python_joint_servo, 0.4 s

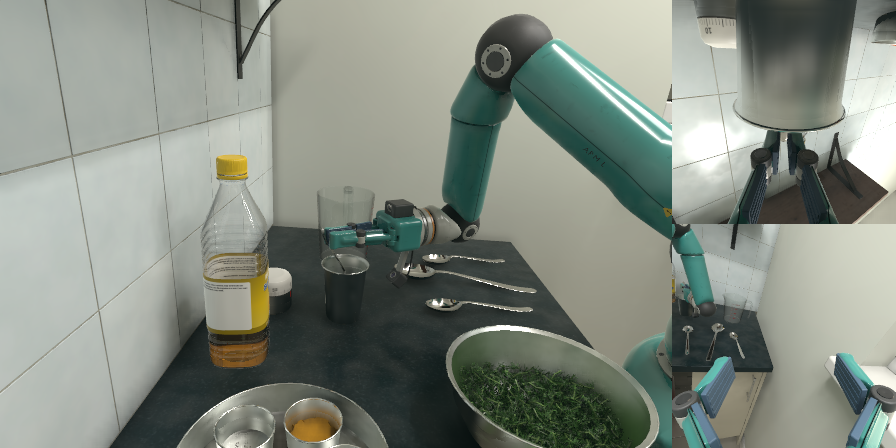R joints 9 2 130 80 66 24, 419 -78 1173, 34 94 -7, 88 -29 37, 96. L joints 46 31 125 -110 100 -14, 190 646 980, -50 87 0, -87 -50 0, 7. Torso joints 524. Camera -408 593 1213, 94 8 -33, 10 -99 3
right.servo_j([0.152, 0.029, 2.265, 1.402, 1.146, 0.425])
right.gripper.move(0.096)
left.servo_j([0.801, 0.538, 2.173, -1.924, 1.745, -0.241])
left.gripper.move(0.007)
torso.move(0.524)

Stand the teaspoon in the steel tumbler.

right.servo_j([0.152, 0.030, 2.265, 1.403, 1.146, 0.425])
left.servo_j([0.805, 0.601, 2.160, -1.917, 1.749, -0.194])
left.gripper.move(0.000)
